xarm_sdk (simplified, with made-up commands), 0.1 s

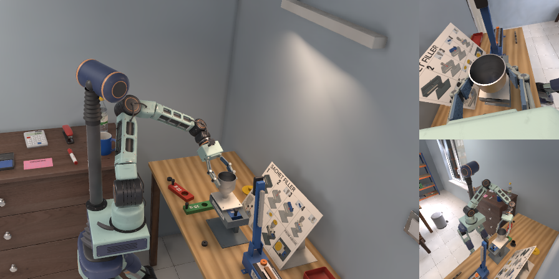R 476 60 1033, 27 -79 -56, -95 -32 -1, 83. Base. Camera -209 -1370 2099, 33 81 -48, 94 -33 9
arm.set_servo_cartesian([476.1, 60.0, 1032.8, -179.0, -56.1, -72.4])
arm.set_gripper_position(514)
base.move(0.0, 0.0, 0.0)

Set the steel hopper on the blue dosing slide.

arm.set_servo_cartesian([476.1, 60.0, 1027.8, -179.1, -56.2, -72.4])
arm.set_gripper_position(431)
